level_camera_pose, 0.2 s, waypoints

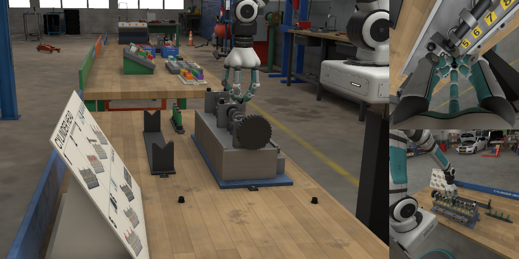R 145 269 1382, 0 100 0, 100 0 -7, 21, tips 0 -18 146, 18 -6 147, 11 15 147, -11 15 146, -17 -6 146. Base. Camera 466, 0 26 96, 100 -1 0
R536567595500600500600500493021t500500500i500500500m500500500r500500500l500500500 B500500500

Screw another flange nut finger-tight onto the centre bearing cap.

Rl499500501
